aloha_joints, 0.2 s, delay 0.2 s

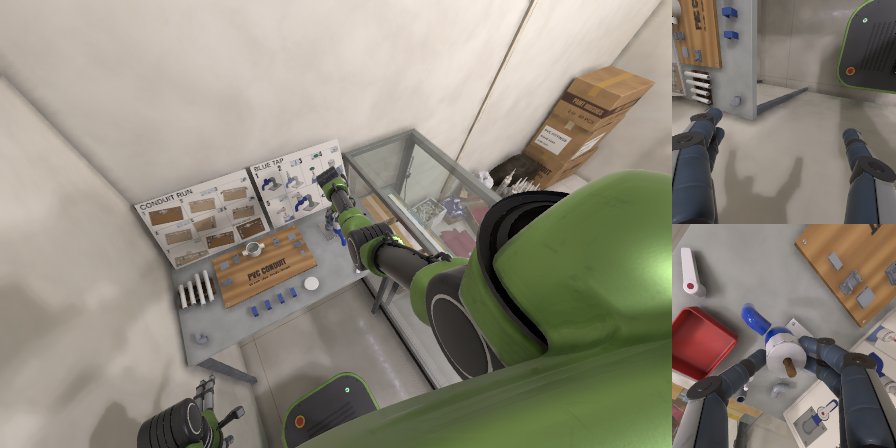R joints 10 38 44 -25 -98 -58, 646 -350 139, 12 13 -98, 66 73 18, 31, tips 0 -25 144, 12 24 147, -12 24 146. L joints 0 -41 138 0 -112 0, 243 220 194, 43 0 -90, -90 0 -43, 126, tips 0 75 145, 12 -74 147, -12 -74 147. Torso joints 836. Camera 98 -36 983, 52 -29 -80, -48 -88 0
[-0.006, -0.712, 2.412, -0.001, -1.949, 0.006, 1.00, 0.000, 0.075, 0.145, 0.012, -0.074, 0.147, -0.012, -0.074, 0.147, 0.180, 0.664, 0.770, -0.441, -1.715, -1.016, 0.25, 0.000, -0.025, 0.144, 0.012, 0.024, 0.147, -0.012, 0.024, 0.146, 0.836]

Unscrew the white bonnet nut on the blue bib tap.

[-0.005, -0.712, 2.411, -0.002, -1.948, 0.005, 1.00, 0.000, 0.075, 0.145, 0.012, -0.074, 0.147, -0.012, -0.074, 0.147, 0.174, 0.551, 0.969, -0.499, -1.341, -1.876, 0.13, 0.000, 0.004, 0.132, 0.012, 0.000, 0.138, -0.012, 0.000, 0.137, 0.836]
